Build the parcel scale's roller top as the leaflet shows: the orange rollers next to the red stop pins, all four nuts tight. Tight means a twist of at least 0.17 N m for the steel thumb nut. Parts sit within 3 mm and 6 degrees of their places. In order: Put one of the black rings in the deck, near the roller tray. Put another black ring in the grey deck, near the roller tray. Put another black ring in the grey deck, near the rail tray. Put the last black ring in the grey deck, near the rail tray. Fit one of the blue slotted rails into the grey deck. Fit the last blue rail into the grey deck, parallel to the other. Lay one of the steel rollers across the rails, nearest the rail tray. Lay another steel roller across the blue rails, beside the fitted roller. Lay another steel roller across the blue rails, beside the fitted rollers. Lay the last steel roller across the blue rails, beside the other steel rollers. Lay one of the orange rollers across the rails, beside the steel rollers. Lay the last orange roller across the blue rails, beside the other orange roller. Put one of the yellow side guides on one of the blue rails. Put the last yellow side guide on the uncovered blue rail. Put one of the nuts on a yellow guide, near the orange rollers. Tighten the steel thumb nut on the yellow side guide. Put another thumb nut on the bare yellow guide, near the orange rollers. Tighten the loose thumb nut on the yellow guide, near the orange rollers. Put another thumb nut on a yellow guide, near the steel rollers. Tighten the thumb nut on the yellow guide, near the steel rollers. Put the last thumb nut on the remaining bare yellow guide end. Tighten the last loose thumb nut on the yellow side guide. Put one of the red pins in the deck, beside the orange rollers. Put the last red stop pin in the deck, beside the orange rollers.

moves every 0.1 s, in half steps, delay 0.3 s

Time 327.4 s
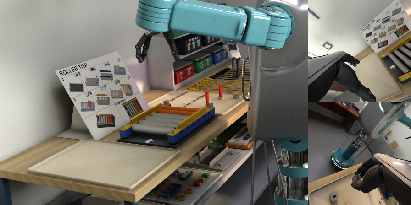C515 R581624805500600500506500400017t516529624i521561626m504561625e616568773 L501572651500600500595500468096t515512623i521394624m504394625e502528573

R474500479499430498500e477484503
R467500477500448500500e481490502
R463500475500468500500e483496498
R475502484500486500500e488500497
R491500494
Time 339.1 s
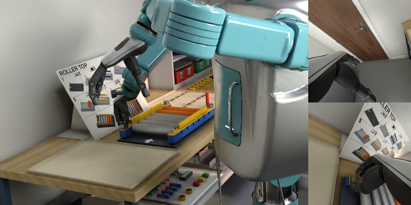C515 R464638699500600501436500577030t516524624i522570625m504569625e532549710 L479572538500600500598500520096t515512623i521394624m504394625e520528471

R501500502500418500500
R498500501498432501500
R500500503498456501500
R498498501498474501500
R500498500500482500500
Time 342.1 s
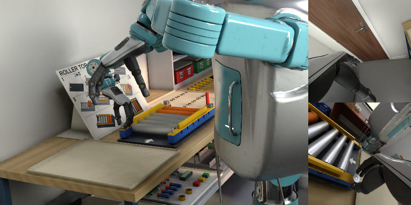C515 R464638699500600499572500431030t515524624i522569625m504569625e503561694 L479572538500600500598500520096t515512623i521394624m504394625e520528471

R500502500500500500500
hold
R500500500
hold
Re499490498
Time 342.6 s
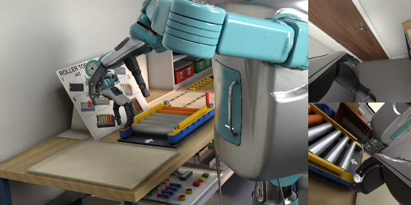C515 R464638699500600500573500432030t515524624i522569625m504569625e503561694 L479572538500600500598500520096t515512623i521394624m504394625e520528471

Rt500503500i500498500m500497500
R500500500500502500500t500505500i500496500m500495500
R500502500500504500500t500505500i500496500m500495500
R501502502500508500500t500505500i500496500m500495500
R501500502500514500500t500499500i500496500
R500500500500530500500t500505498m500499499
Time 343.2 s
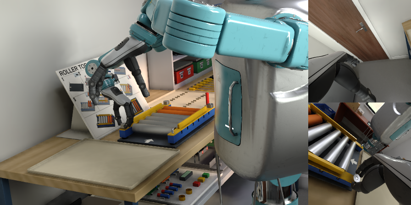C515 R464638699500600500573500431025t515527624i522567625m504567625e502559694 L479572538500600500598500520096t515512623i521394624m504394625e520528471

R500500500500550500500t502516495i499491497m501496498
R500500500500576500500t503526491i499486495m501493497
R502500499500596500500t504527490i499484494m500493497
R502500499498606501500t505527490i499483494m500492497
R502498499498610501500
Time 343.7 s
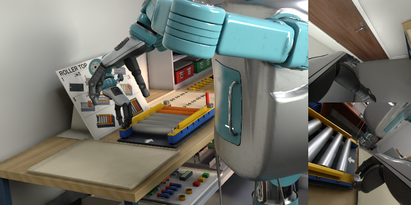C515 R464638699500600500555500417018t514529624i522564625m504562625e505559696 L479572538500600500598500520096t515512623i521394624m504394625e520528471

R500498497498610501500t506525491i498485494m501494498
R500498497498608501500t506523492i498486495
R502500499498604501500t506521493i498487496m500495498e578468523 Le499500498
R502500499500598500500t506518494i499489496m500496498
R500500497498574501500t506517495i499490497
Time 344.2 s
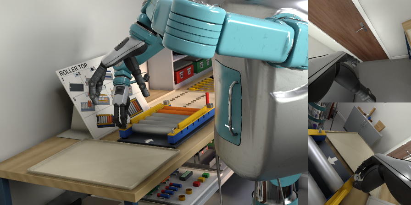C515 R464638699500600501457501410016t513531624i522563625m504560624e530550710 L479572538500600500598500520096t515512623i521394624m504394625e520528471

R500498497498544501500t505516496m500497499
R500498497498526501500
R500500497501520502500
R500500497501518502500t504514496i499490497
R499500498500520500500t504513496i499491497m501497499
